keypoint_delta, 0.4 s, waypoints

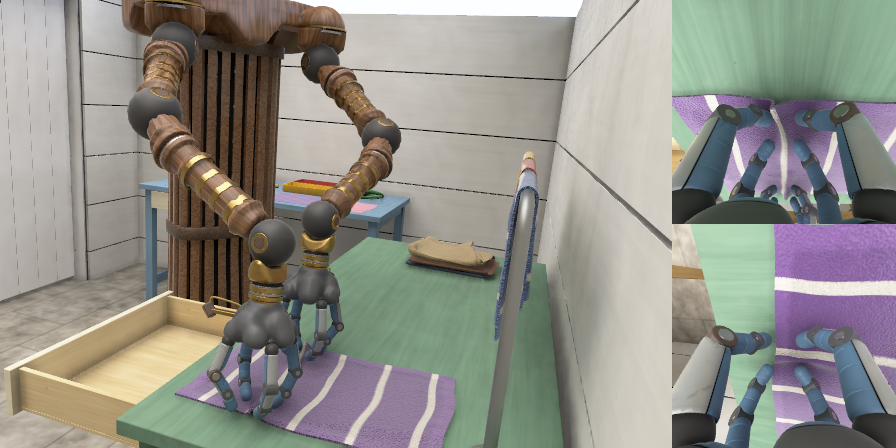R -109 519 845, -5 99 -16, 90 12 42, 55, tips 0 -38 178, 37 -1 178, -1 37 178, -36 0 178. L -32 520 1063, -6 99 -16, 90 12 42, 49, tips 0 35 177, 33 0 177, 0 -34 177, -34 0 177. Base. Camera 1343, 2 22 98, 100 -7 0

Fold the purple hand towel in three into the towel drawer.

R500501501504500502496499498t500502500i499500500m501499500r503500499 L500500500497500498505501502t500499500i499501500m500501500r501500500 B500500500
